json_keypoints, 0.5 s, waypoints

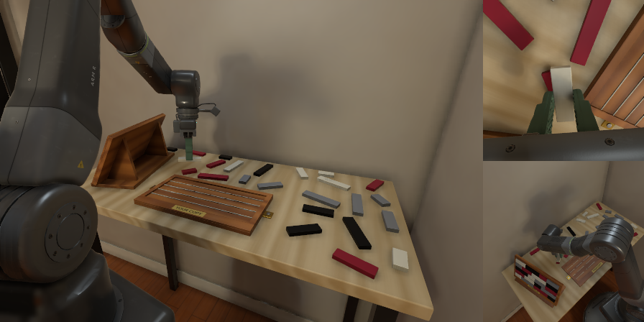R 533 160 68, -8 -1 -100, -75 -66 7, 23. Base. Camera -20 -363 342, 80 47 -37, 51 -86 0
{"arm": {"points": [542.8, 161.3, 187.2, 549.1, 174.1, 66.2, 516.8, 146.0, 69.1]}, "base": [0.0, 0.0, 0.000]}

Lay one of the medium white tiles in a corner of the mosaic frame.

{"arm": {"points": [482.6, 125.8, 175.6, 482.3, 126.7, 54.4, 449.2, 120.2, 59.2]}, "base": [0.0, 0.1, 0.000]}
